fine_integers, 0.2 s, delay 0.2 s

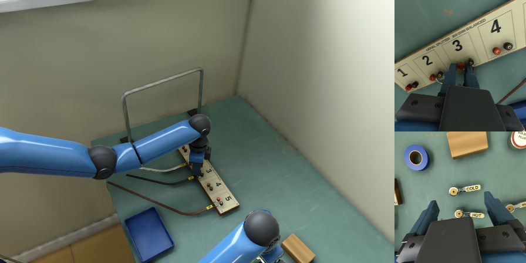R 597 -288 93, 29 -4 -96, -10 -100 1, 94. L 670 87 37, 0 0 -100, -74 -67 0, 20. Camera 210 -399 888, 49 52 -70, 76 -64 5
59675,-28817,9345,30787,-1495,4637,9400,67031,8731,3659,-28695,12785,-54,1980

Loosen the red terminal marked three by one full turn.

59662,-28815,9352,30786,-1496,4639,9400,67992,8971,3654,-19979,24276,-27,1980
